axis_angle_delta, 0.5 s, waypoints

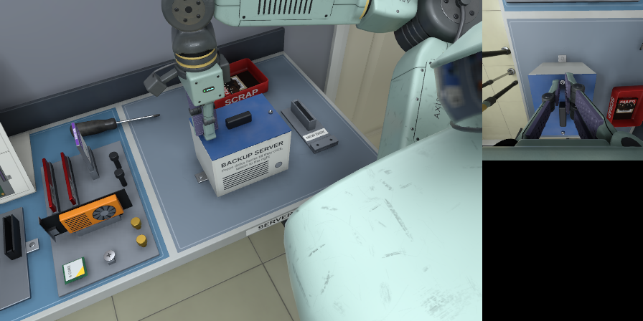R 575 121 133, 0 0 -100, 100 -1 0, 8. Camera 104 249 611, 60 -24 -77, -42 -91 -4

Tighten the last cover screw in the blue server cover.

position: 0.4 0.1 0.0; rotation: 0.00 0.00 1.00 35.2; gripper: 1.8
